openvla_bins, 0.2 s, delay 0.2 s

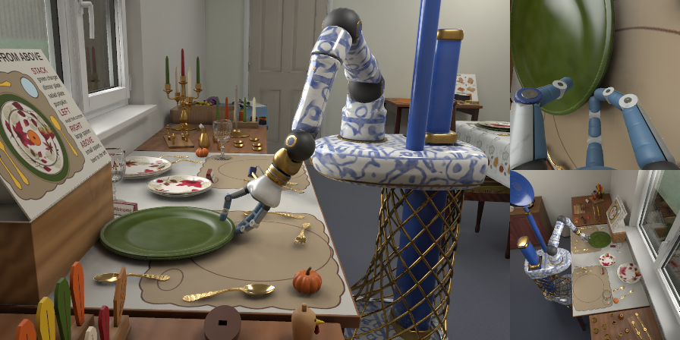R -39 140 1139, -58 79 22, 82 57 13, 24, tips 0 -45 147, 7 3 146, -7 4 146. Base. Camera 457, 2 -97 -25

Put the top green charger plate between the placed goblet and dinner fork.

125 128 128 128 125 133 20 128 128 128 127 127 128 128 128 128 128 128 128
